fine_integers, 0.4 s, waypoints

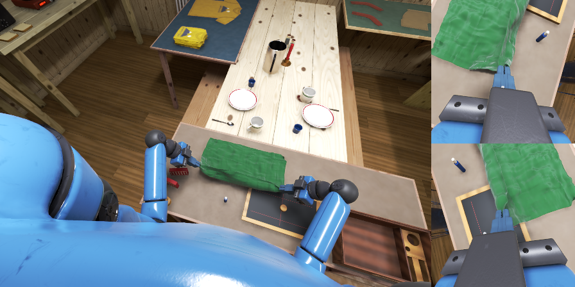R 395 -183 121, 11 58 -81, 98 -19 0, 2. L 394 205 120, 11 -59 -80, -98 -19 1, 1. Base. Camera 94 20 867, 49 15 -86, 29 -96 0
39496,-18294,12064,-20476,-16912,-6690,176,39445,20466,11975,20448,-16882,6693,98,0,0,0

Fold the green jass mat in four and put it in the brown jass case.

46289,-18922,13275,-23319,-15430,-5961,0,46020,19983,13183,23425,-15384,5887,21,0,3,1
